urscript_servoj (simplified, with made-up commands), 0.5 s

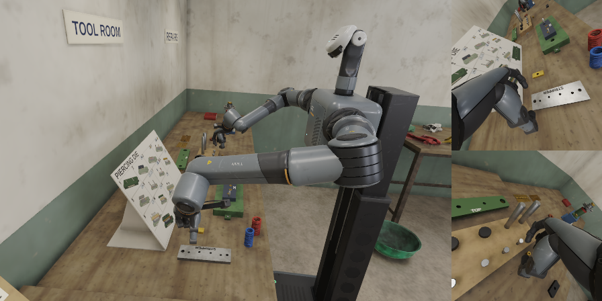R joints 31 82 -55 120 39 -82 114, 522 -386 89, -1 4 -100, 51 -86 -4, 16, tips 17 23 107, 26 68 109, 6 44 75, -13 40 67. L joints 50 92 -64 100 127 -52 -64, 516 363 109, -2 3 -100, -37 93 3, 35, tips 17 -12 112, 27 -82 113, 6 -44 75, -13 -40 67. Torso joints 686. Base. Camera 385 976 633, 7 -92 -38, -99 -10 6
right: servoj([0.5469, 1.4325, -0.9656, 2.0889, 0.6777, -1.4344, 1.9977])
right: rq_move(212)
right: set_thumb([0.017, 0.023, 0.107])
right: set_index([0.026, 0.068, 0.109])
right: set_middle([0.006, 0.044, 0.075])
right: set_ring([-0.013, 0.040, 0.067])
left: servoj([0.8682, 1.5972, -1.1228, 1.7536, 2.2141, -0.9047, -1.1109])
left: rq_move(163)
left: set_thumb([0.017, -0.012, 0.112])
left: set_index([0.027, -0.082, 0.113])
left: set_middle([0.006, -0.044, 0.075])
left: set_ring([-0.013, -0.040, 0.067])
set_torso([0.686])
set_base([0.000, 0.000, 0.0000])

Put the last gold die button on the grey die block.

right: servoj([0.4931, 1.3555, -0.9587, 1.9493, 0.7143, -1.5478, 2.2416])
right: set_thumb([0.018, 0.023, 0.107])
right: set_index([0.026, 0.069, 0.109])
left: rq_move(162)
left: set_thumb([0.017, -0.011, 0.112])
left: set_ring([-0.013, -0.040, 0.066])
set_base([0.000, 0.000, 0.0002])
